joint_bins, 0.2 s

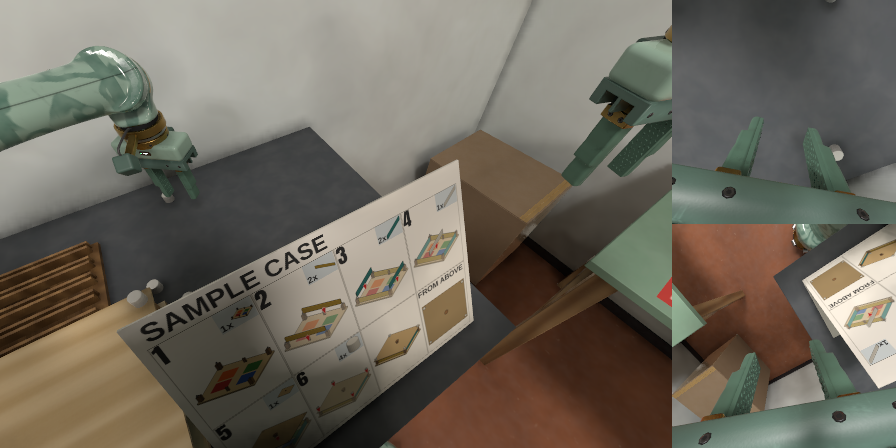R joints 148 60 -120 118 154 -113 75, 404 -291 307, -1 -1 -100, -24 97 0, 52. L joints 95 47 -92 84 121 -103 62, 557 302 117, -1 0 -100, 12 99 0, 42. Torso joints 288. Base. Head 0 52. Camera 162 0 516, 62 0 -79, 0 -100 0

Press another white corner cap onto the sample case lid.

128 128 128 128 128 128 128 121 124 121 130 92 126 131 118 98 128 128 128 128 128 128
